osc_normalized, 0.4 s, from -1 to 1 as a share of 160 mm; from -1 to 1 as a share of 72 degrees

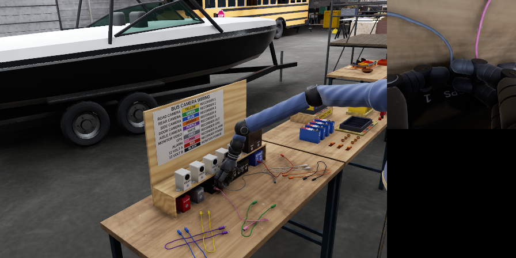R 868 -499 32, 30 22 -93, 42 84 34, 3, tips 0 -15 159, 15 9 159, -15 13 161. Base. Camera 553 1134 1012, 26 -90 -35, -97 -26 -5

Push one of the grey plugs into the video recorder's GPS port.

[-0.037, 0.016, -0.003, 0.000, 0.000, 0.000, 1.00, 0.000, -0.088, 0.041, 0.000, 0.086, 0.025, 0.000, 0.086, 0.027, 0.000, 0.000, 0.000]
